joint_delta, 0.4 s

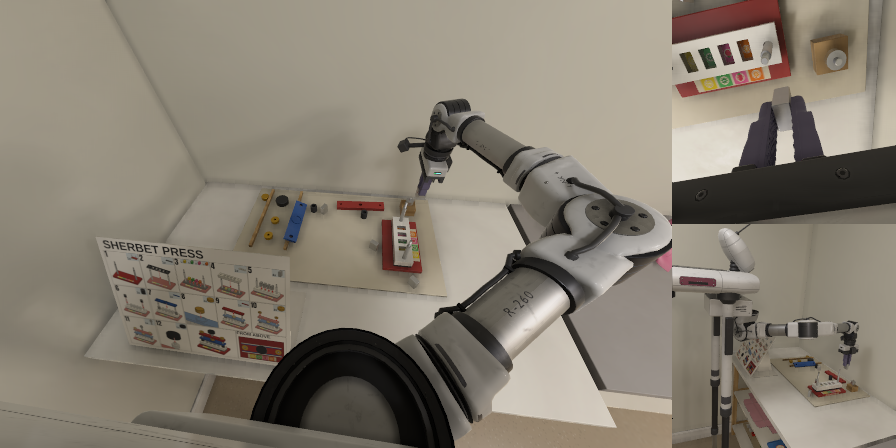R joints 59 103 -96 82 -77 84 -71, 807 -183 991, 4 0 -100, 100 5 4, 14. Torso joints 674. Base. Head 7 50. Camera 246 9 1461, 64 8 -77, 12 -99 0

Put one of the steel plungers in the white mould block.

R563492482662484464608486 B500500500
